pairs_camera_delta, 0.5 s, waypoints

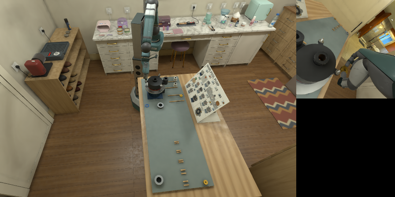R -20 -167 1198, -8 62 78, -4 78 -63, 11, tips 18 28 106, 18 64 108, 6 45 65. Base. Camera 1921, 0 -63 -78

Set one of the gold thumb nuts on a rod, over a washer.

position x=+1 y=+3 z=+3 rotation rx=+0.0 ry=+0.0 rz=-0.1 grip=-3 thumb thumb_x=-1 thumb_y=+1 thumb_z=-1 index index_x=+1 index_y=-4 index_z=-2 middle middle_x=+0 middle_y=+0 middle_z=-1 | base forward=+0 left=+0 turn_left=+0.0
